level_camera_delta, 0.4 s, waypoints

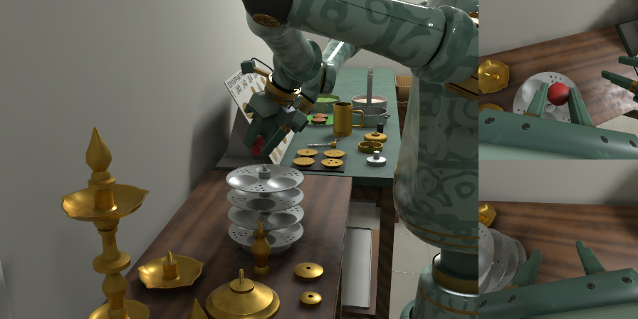R 49 427 1314, -64 77 -7, -10 0 100, 60. L 23 353 1136, -39 85 36, 69 0 73, 34. Base. Camera 593, -1 33 94, 100 4 0

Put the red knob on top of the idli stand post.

R500500500 L506504491501500500490 B500500500
